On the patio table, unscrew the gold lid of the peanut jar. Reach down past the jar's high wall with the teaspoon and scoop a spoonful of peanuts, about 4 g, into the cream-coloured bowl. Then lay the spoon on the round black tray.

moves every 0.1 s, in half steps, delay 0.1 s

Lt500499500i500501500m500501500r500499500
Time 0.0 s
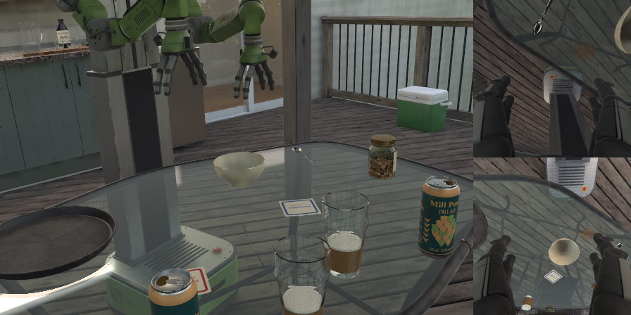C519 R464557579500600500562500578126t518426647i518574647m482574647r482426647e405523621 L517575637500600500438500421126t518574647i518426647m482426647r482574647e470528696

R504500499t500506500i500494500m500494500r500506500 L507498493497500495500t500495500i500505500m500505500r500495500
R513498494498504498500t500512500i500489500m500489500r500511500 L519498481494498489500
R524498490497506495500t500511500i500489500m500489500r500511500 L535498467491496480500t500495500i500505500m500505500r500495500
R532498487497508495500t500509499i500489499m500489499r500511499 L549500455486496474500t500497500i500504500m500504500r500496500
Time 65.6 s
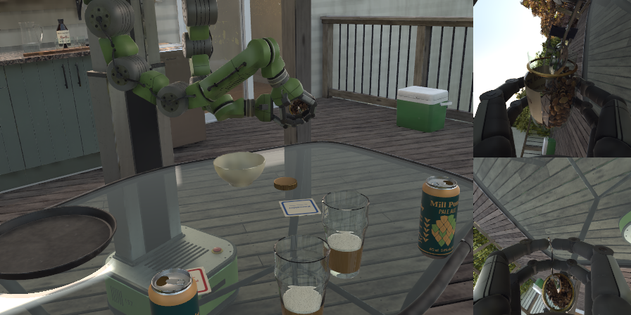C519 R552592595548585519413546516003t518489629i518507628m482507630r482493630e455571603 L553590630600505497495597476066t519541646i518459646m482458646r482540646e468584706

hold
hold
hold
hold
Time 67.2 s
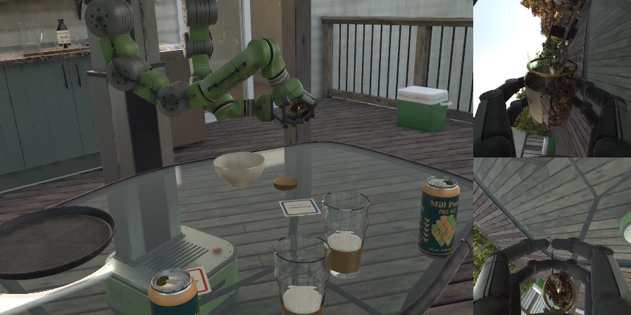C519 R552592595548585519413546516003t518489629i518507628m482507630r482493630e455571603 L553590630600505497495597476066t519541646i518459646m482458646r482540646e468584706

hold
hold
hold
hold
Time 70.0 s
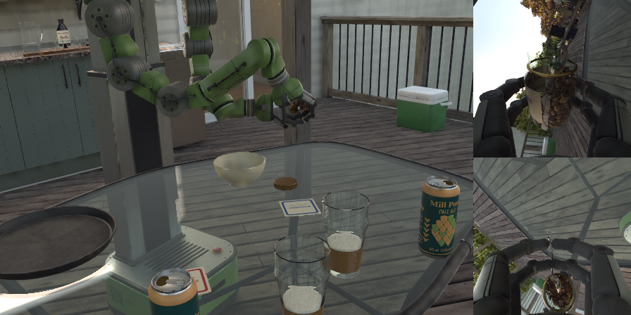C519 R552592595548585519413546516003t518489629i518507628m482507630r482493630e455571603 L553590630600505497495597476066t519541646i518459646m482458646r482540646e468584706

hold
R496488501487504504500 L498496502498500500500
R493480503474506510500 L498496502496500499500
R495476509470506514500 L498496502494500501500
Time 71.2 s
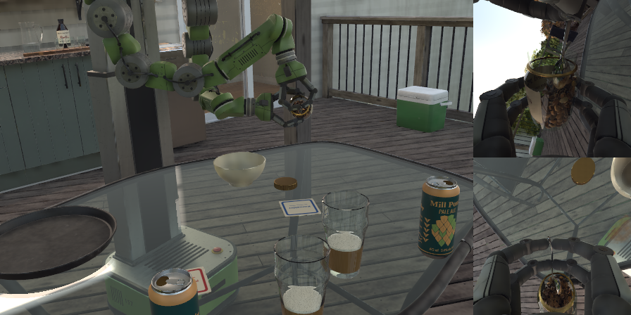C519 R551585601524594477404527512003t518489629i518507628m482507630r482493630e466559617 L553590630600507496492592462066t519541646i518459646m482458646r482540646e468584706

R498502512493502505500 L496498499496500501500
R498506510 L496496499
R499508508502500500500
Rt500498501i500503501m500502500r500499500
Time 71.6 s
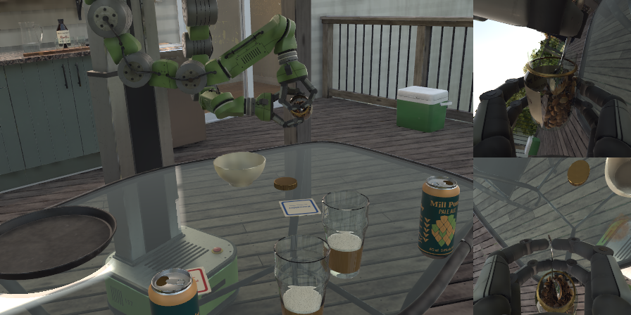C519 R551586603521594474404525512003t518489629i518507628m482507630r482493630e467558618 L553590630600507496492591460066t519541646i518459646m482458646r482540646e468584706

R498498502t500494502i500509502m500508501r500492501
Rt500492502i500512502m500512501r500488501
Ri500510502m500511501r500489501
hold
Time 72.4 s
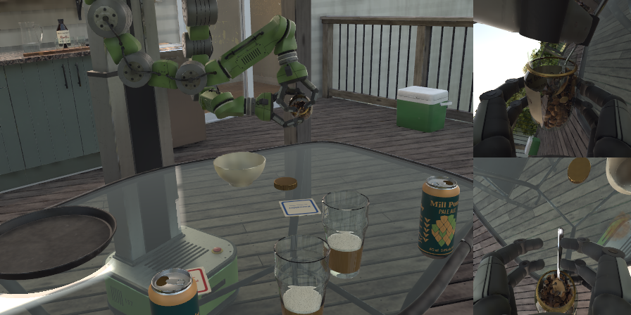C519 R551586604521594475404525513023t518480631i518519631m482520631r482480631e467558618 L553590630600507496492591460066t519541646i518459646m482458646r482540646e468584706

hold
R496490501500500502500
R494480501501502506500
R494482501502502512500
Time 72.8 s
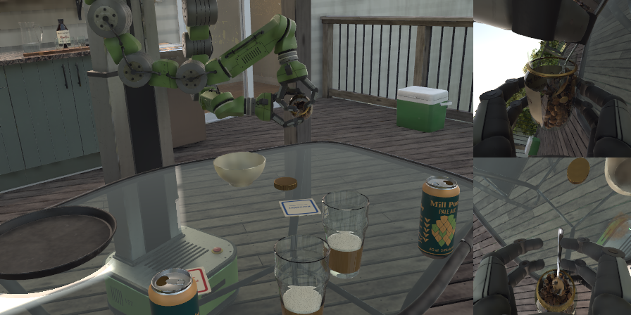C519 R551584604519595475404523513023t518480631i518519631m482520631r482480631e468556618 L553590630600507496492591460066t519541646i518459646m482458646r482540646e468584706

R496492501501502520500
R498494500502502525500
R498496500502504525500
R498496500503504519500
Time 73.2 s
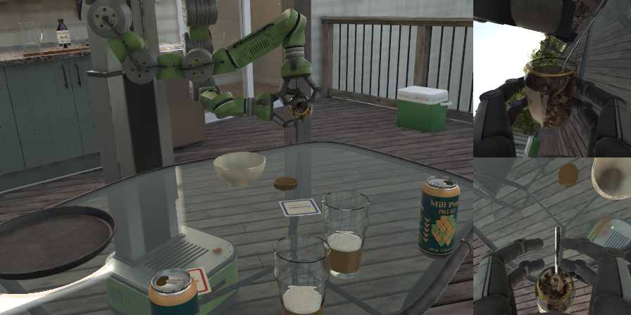C519 R550583604502597476401506515023t518480631i518519631m482520631r482480631e475546618 L553590630600507496491591460066t519541646i518459646m482458646r482540646e468584706

R498496502502502512500
hold
R496498499
R494500499500500500500
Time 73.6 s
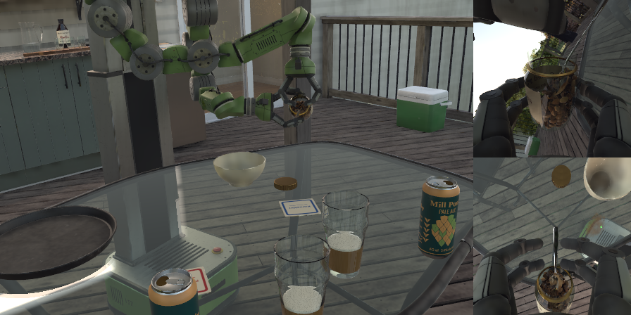C519 R550583604497597477401500516023t518480631i518519631m482520631r482480631e477542618 L553590630600507496492591460066t519541646i518459646m482458646r482540646e468584706

R496498499
hold
hold
hold
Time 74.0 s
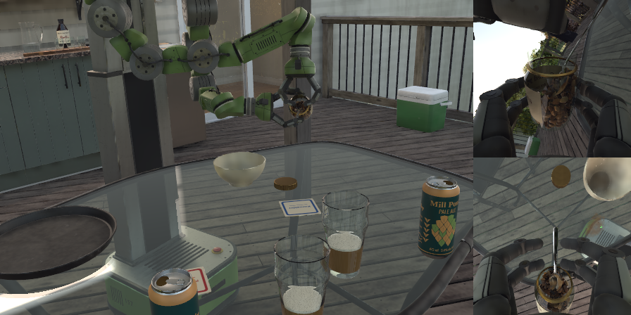C519 R550583604496597477401500516023t518480631i518519631m482520631r482480631e478542618 L553590630600507496491591460066t519541646i518459646m482458646r482540646e468584706

hold
hold
hold
hold
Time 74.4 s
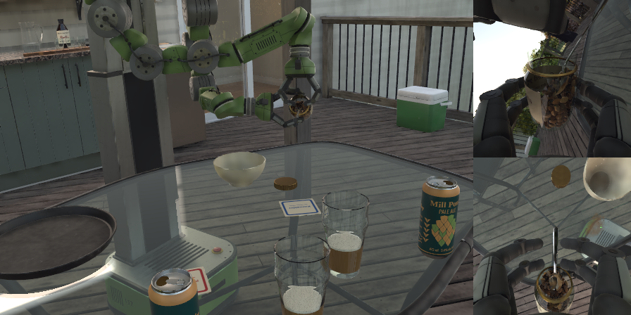C519 R550583604496597477401500516023t518480631i518519631m482520631r482480631e477542618 L553590630600507496492591460066t519541646i518459646m482458646r482540646e468584706

hold
hold
hold
hold
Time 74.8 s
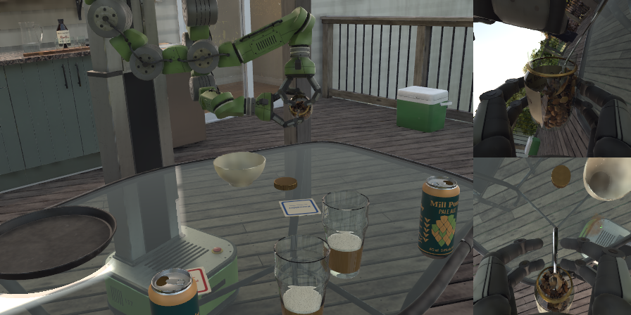C519 R550583604496597477401500516023t518480631i518519631m482520631r482480631e477542618 L553590630600507496492591460066t519541646i518459646m482458646r482540646e468584706

hold
hold
hold
hold
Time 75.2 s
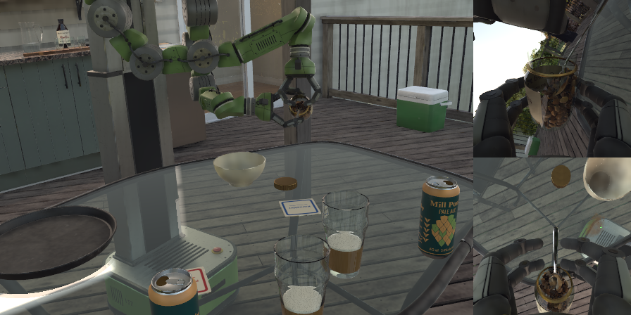C519 R550583604496597477401500516023t518480631i518519631m482520631r482480631e477542618 L553590630600507496492591460066t519541646i518459646m482458646r482540646e468584706

hold
hold
hold
hold
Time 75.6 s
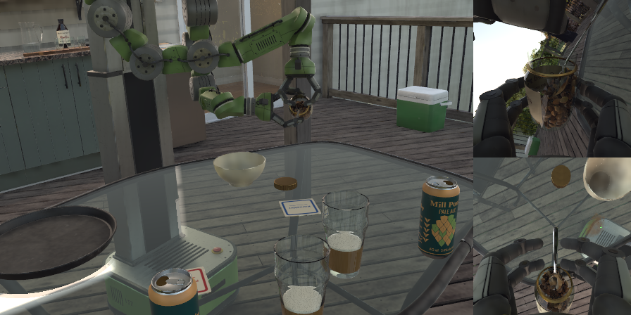C519 R550583604496597477401500516023t518480631i518519631m482520631r482480631e477542618 L553590630600507496492591460066t519541646i518459646m482458646r482540646e468584706

hold
hold
hold
hold
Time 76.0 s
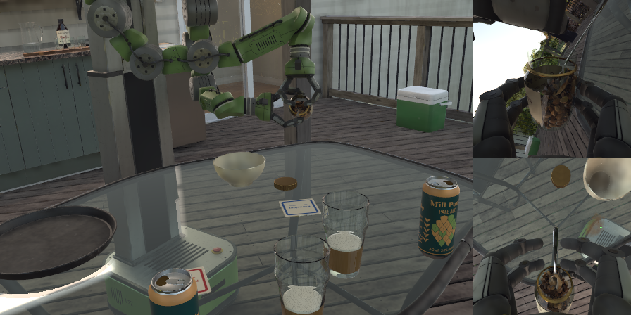C519 R550583604496597477401500516023t518480631i518519631m482520631r482480631e477542618 L553590630600507496492591460066t519541646i518459646m482458646r482540646e468584706

hold
hold
hold
hold
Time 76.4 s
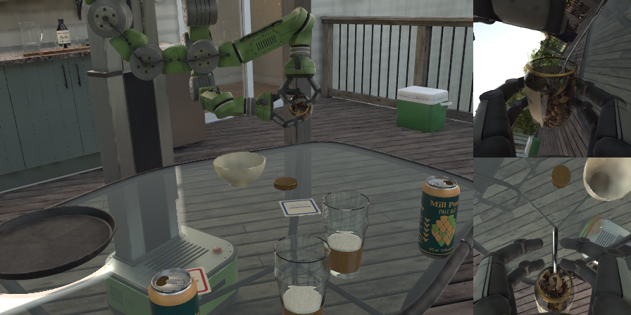C519 R550583604496597477401500516023t518480631i518519631m482520631r482480631e477542618 L553590630600507496492591460066t519541646i518459646m482458646r482540646e468584706

hold
hold
hold
hold
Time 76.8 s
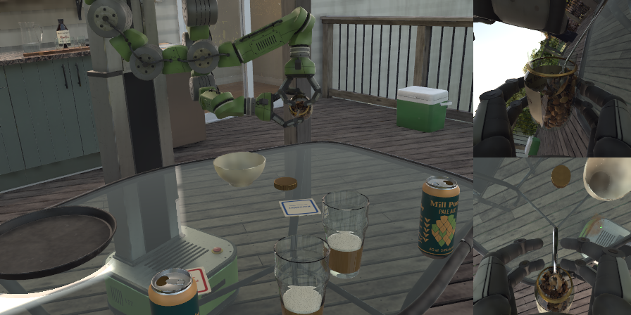C519 R550583604496597477401500516023t518480631i518519631m482520631r482480631e477542618 L553590630600507496492591460066t519541646i518459646m482458646r482540646e468584706

hold
hold
hold
hold
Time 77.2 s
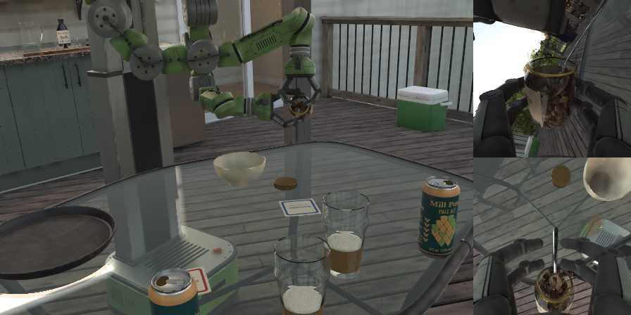C519 R550583604496597477401500516023t518480631i518519631m482520631r482480631e477542618 L553590630600507496492591460066t519541646i518459646m482458646r482540646e468584706

hold
hold
hold
hold
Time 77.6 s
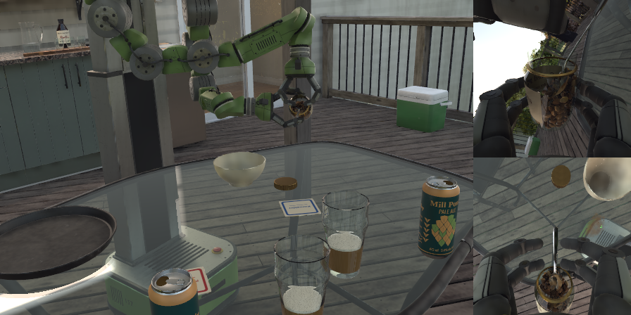C519 R550583604496597477401500516023t518480631i518519631m482520631r482480631e477542618 L553590630600507496492591460066t519541646i518459646m482458646r482540646e468584706

hold
hold
hold
hold
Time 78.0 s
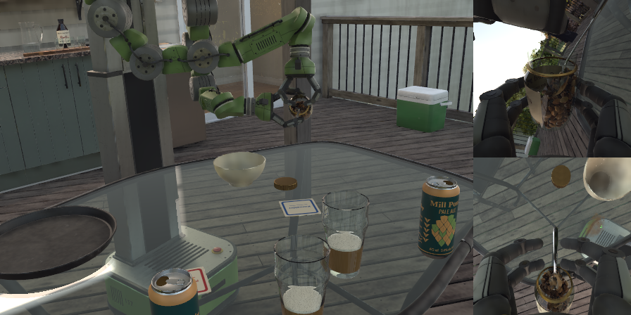C519 R550583604496597477401500516023t518480631i518519631m482520631r482480631e477542618 L553590630600507496492591460066t519541646i518459646m482458646r482540646e468584706

hold
hold
hold
R494502497506502503500t500501500m500499500r500501500
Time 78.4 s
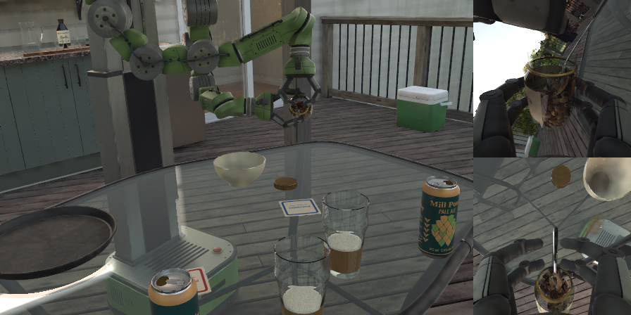C519 R550583604496597477401500516023t518480631i518519631m482520631r482480631e477542618 L553590630600507496492591460066t519541646i518459646m482458646r482540646e468584706

R493508493513502506500
R494512489521504507500e510480473 Le500502498
R494512489525506508500e513474470
R493512491521506507500e512482474
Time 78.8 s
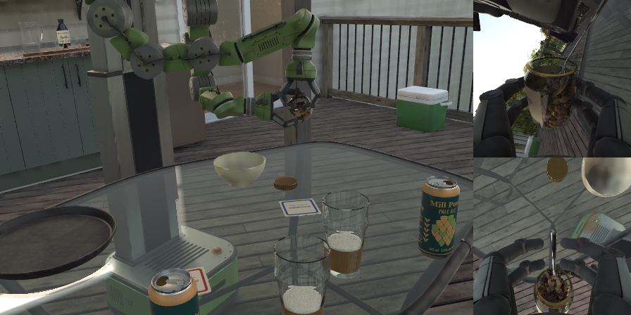C519 R549586603490599491402492519022t518481631i518519631m482519631r482481631e479539613 L553590630600507496492591460066t519541646i518459646m482458646r482540646e468584706

R493512495515504506500e507492481
R492516499e503504490
R494514499e499510496
R494510499e498508498
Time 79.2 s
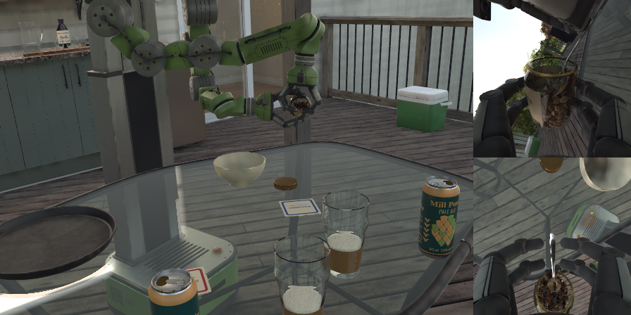C519 R548589602487599498403488520022t518481631i518519631m482519631r482481631e480539611 L553590630600507496492591460066t519541646i518459646m482458646r482540646e468584706

Re500502498
hold
hold
hold
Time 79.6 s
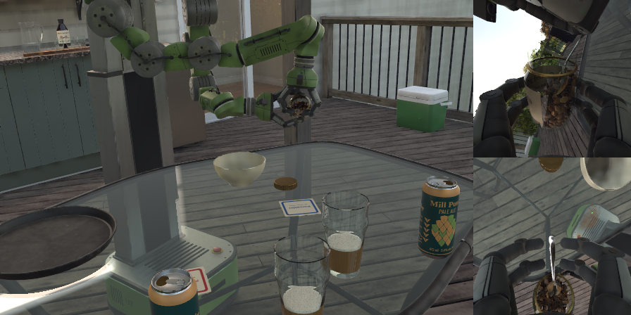C519 R548590602487599498403488520022t518481631i518519631m482519631r482481631e480539611 L553590630600507496492591460066t519541646i518459646m482458646r482540646e468584706

hold
hold
hold
hold
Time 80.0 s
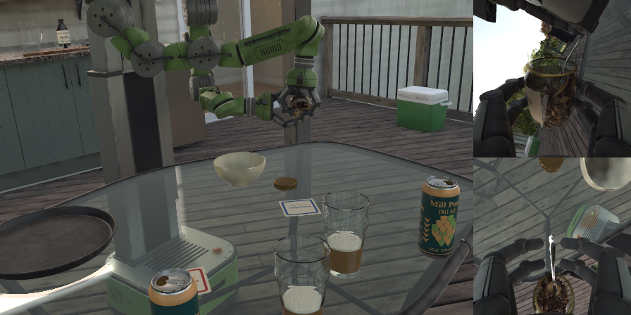C519 R548590602487599498403488520022t518481631i518519631m482519631r482481631e480539611 L553590630600507496492591460066t519541646i518459646m482458646r482540646e468584706

hold
hold
hold
hold
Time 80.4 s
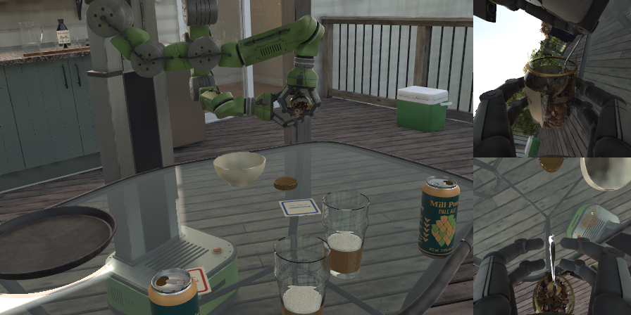C519 R548590602487599498403488520022t518481631i518519631m482519631r482481631e480539611 L553590630600507496492591460066t519541646i518459646m482458646r482540646e468584706

hold
hold
hold
hold
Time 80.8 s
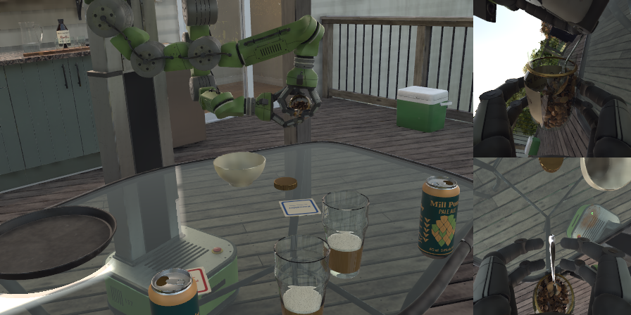C519 R548590602487599498403488520022t518481631i518519631m482519631r482481631e480539611 L553590630600507496492591460066t519541646i518459646m482458646r482540646e468584706

hold
hold
hold
hold
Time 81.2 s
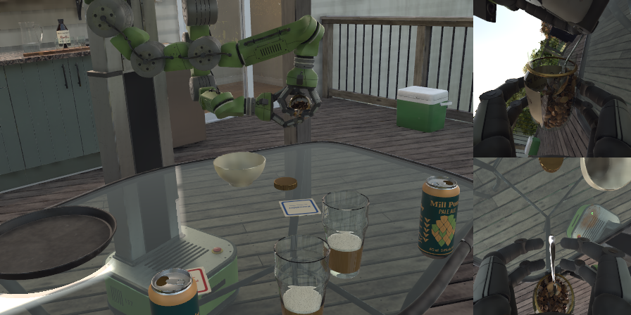C519 R548590602487599498403488520022t518481631i518519631m482519631r482481631e480539611 L553590630600507496492591460066t519541646i518459646m482458646r482540646e468584706

hold
hold
hold
hold
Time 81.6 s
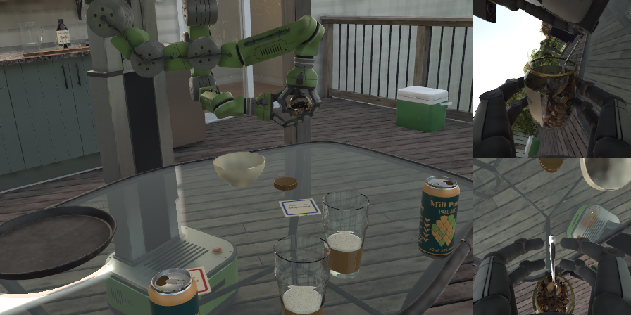C519 R548590602487599498403488520022t518481631i518519631m482519631r482481631e480539611 L553590630600507496492591460066t519541646i518459646m482458646r482540646e468584706

hold
hold
hold
hold
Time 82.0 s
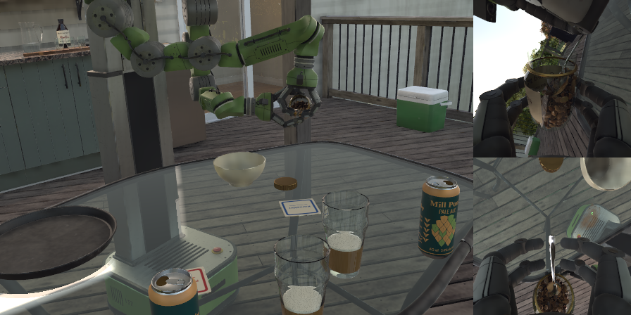C519 R548590602487599498403488520022t518481631i518519631m482519631r482481631e480539611 L553590630600507496492591460066t519541646i518459646m482458646r482540646e468584706

hold
hold
hold
hold
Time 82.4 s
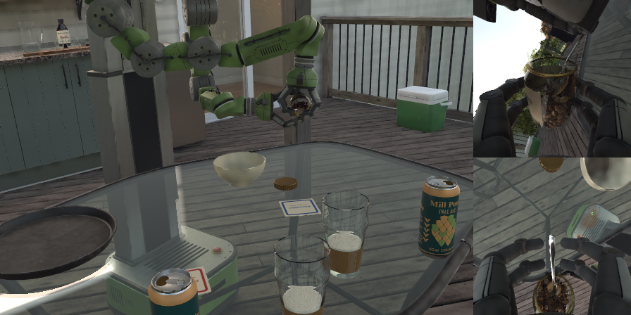C519 R548590602487599498403488520022t518481631i518519631m482519631r482481631e480539611 L553590630600507496492591460066t519541646i518459646m482458646r482540646e468584706

hold
hold
hold
hold
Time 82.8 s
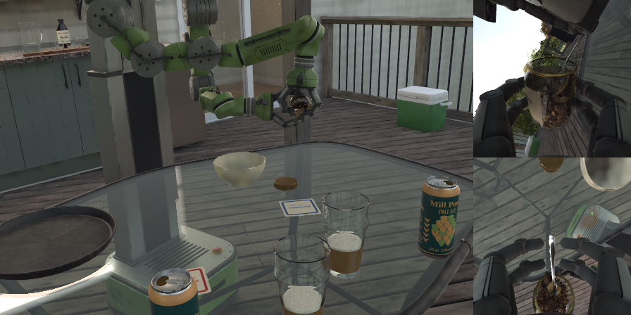C519 R548590602487599498403488520022t518481631i518519631m482519631r482481631e480539611 L553590630600507496492591460066t519541646i518459646m482458646r482540646e468584706

hold
hold
hold
hold
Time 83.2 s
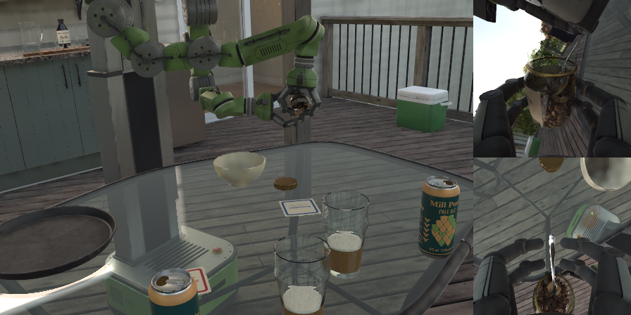C519 R548590602487599498403488520022t518481631i518519631m482519631r482481631e480539611 L553590630600507496492591460066t519541646i518459646m482458646r482540646e468584706

hold
hold
hold
hold
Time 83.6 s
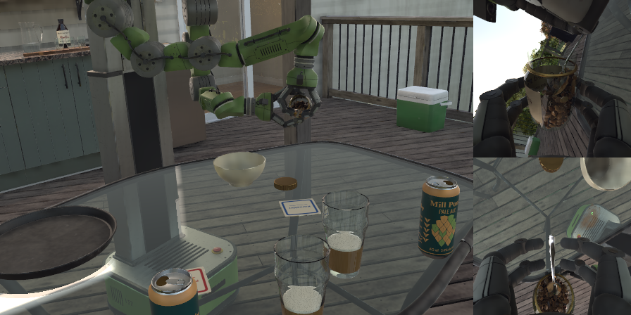C519 R548590602487599498403488520022t518481631i518519631m482519631r482481631e480539611 L553590630600507496492591460066t519541646i518459646m482458646r482540646e468584706

hold
hold
hold
hold
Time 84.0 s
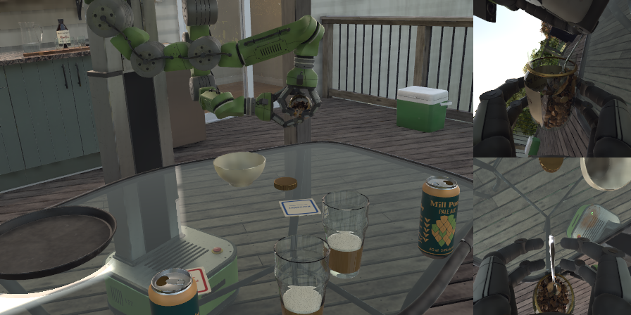C519 R548590602487599498403488520022t518481631i518519631m482519631r482481631e480539611 L553590630600507496492591460066t519541646i518459646m482458646r482540646e468584706

R496502501
R496504501t500502500i500497500m500497500r500503500
Rt500505500i500495500m500495500r500505500
Ri500495500m500495500r500505500
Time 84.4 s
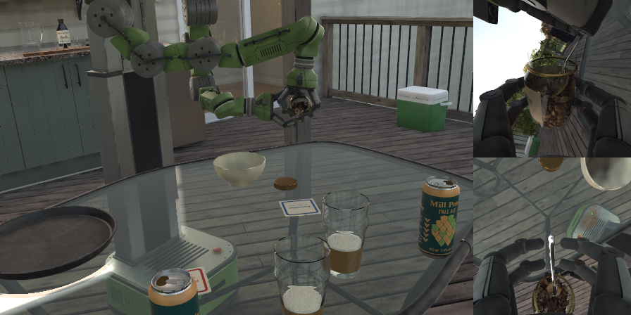C519 R548590602487599498403488520018t518483631i518517631m482517631r482483631e480540611 L553590630600507496492591460066t519541646i518459646m482458646r482540646e468584706

Rt500504500i500495500m500495500r500505500
Rt500503500i500495500m500495500r500505500
Rt500503500i500495500m500495500r500505500
Rt500503500i500495500m500495500r500505500
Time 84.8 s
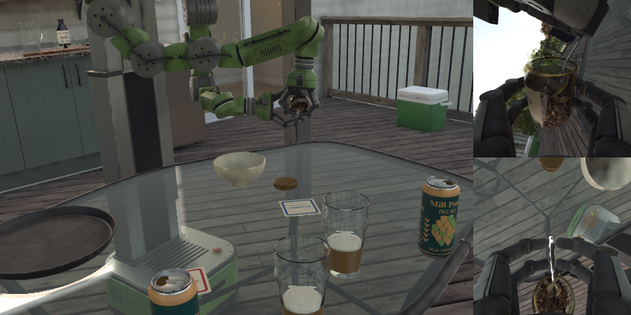C519 R548590602487599498403488520008t518488631i518512631m482511631r482489631e480540611 L553590630600507496492591460066t519541646i518459646m482458646r482540646e468584706

Rt500504500i500495500m500495500r500505500
Rt500504500i500495500m500500499r500501500
Rt500500499i500498499m500498499r500502499
Rt500502497i500495496m500495496r500505496
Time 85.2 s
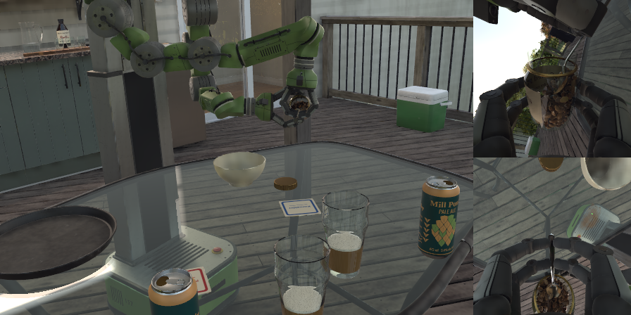C519 R548590602487599498403488520003t518490632i518509632m482510631r482491632e480540611 L553590630600507496492591460066t519541646i518459646m482458646r482540646e468584706

Ri500494495
R496498499i500495496m500495498r500505497
R496494499 L498496500498500500500
R496490499
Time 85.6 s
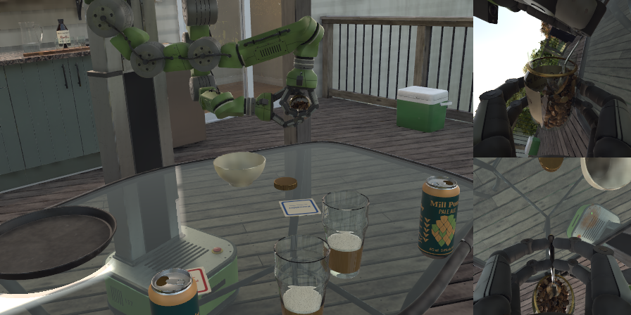C519 R548590602487599498403488520004t518489630i518509631m482509631r482491631e480539611 L553590630600507496491591460066t519541646i518459646m482458646r482540646e468584706

R496486499m500496498
R498486500
hold
R496496501
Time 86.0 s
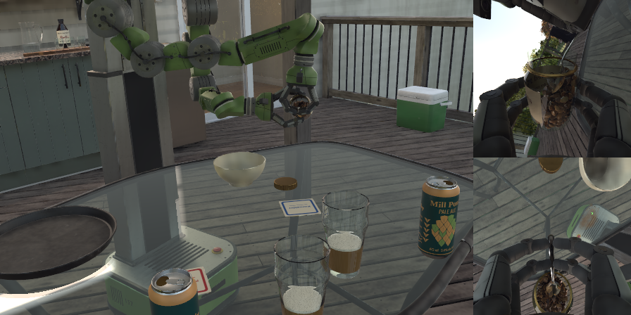C519 R548588602487599498403488520004t518489630i518509631m482509631r482491631e480538611 L553590630600507496491591460066t519541646i518459646m482458646r482540646e468584706

hold
hold
hold
hold
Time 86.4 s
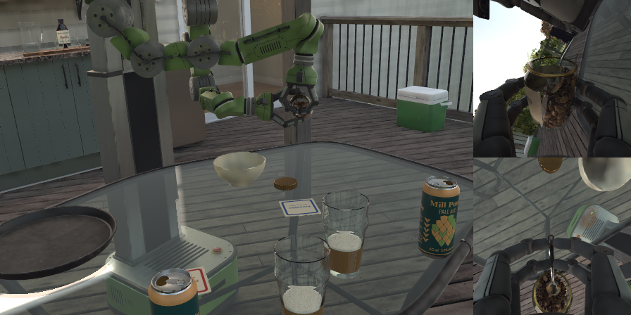C519 R548588602487599498403488520004t518489630i518509631m482508631r482491631e480538611 L553590630600507496491591460066t519541646i518459646m482458646r482540646e468584706

hold
R498498500
hold
hold
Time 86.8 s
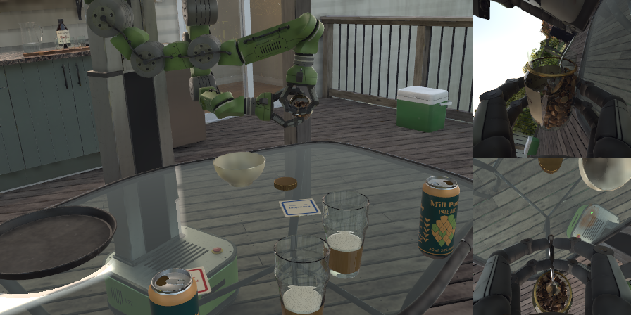C519 R548588602487599498403488520004t518489630i518509631m482508631r482491631e480538611 L554590630600507496491591460066t519541646i518459646m482458646r482540646e468584706

hold
hold
hold
hold
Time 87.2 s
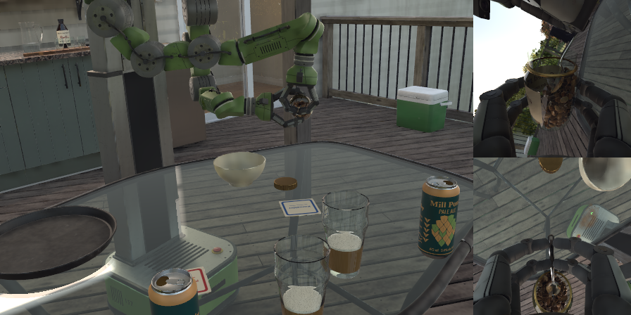C519 R548588602487599498403488520004t518489630i518509631m482508631r482491631e480538611 L554590630600507496491591460066t519541646i518459646m482458646r482540646e468584706

hold
hold
hold
R501494492497496491500 L496498499504500499500
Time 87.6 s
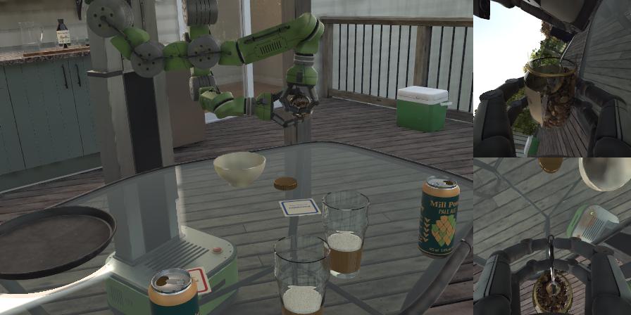C519 R548588602487599498403488520004t518489630i518509631m482508631r482491631e480538611 L554590630600507496491591460066t519541646i518459646m482458646r482540646e468584706

R503488482492494487500 L496498499509500497500
R498482475484496485500 L496496499512500498500
R494476475477496488500 L498496500512500498500
R491476476475496492500 L498498502513500496500
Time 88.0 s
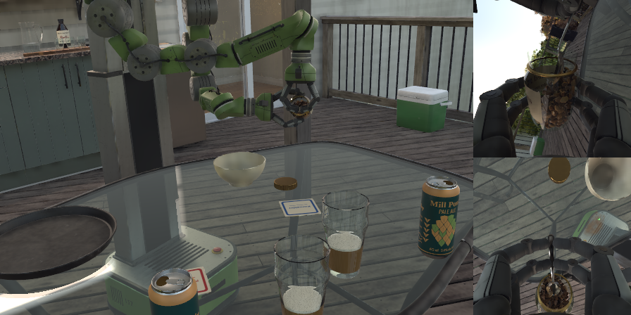C519 R548585597497599487401499517004t518489630i518509631m482508631r482491631e476541612 L553590630600507496493594467066t519541646i518459646m482458646r482540646e468584706

R493480479477498494500 L498498502513500496500
R495488483480498499500 L498498500512500498500
R496492487484500502500 L498498500510500498500
R496498499488500502500
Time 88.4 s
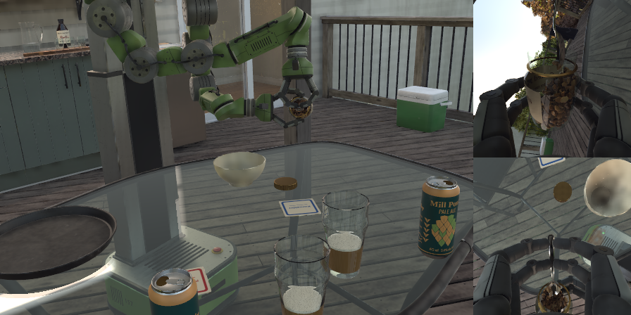C519 R548582593499596472401503516004t518489630i518509631m482508631r482491631e474542614 L554590630600505497495597475066t519541646i518459646m482458646r482540646e468584706

R498502512490500502500
R499508518494500501500 L496496499
R501512520t500502499i500494496r500504498
R501516522
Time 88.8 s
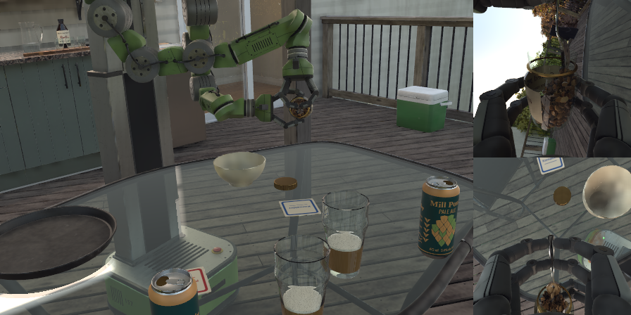C519 R548584596498594467401503515004t518489630i518509631m482508631r482491631e474543617 L553590630600504497495597476066t519541646i518459646m482458646r482540646e468584706

R501516520504500499500
R500514516506500499500
R500512516508500499500
R500510516509500497500
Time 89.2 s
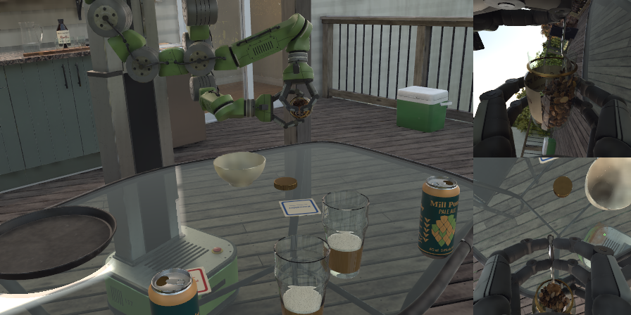C519 R549587600498596471401503516004t518489631i518509631m482508630r482491631e475544618 L553590630600504497495597476066t519541646i518459646m482458646r482540646e468584706

R502510516509500497500
R500510516508500499500
R500510516509500497500
R500504512510500498500
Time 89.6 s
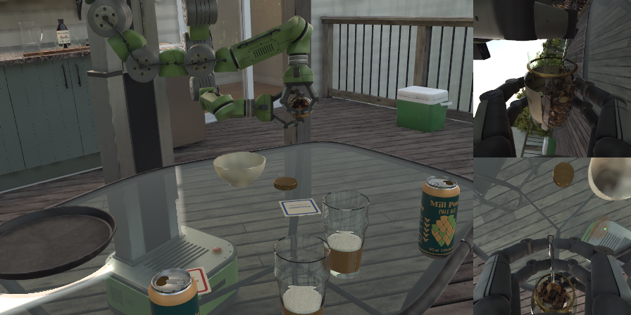C519 R550589604500597477401503516004t518489631i518509630m482508630r482491631e475546618 L553590630600504497495597476066t519541646i518459646m482458646r482540646e468584706

R499498508512500498500
R497490504512500498500
R496486499510500498500
R497482495509500497500
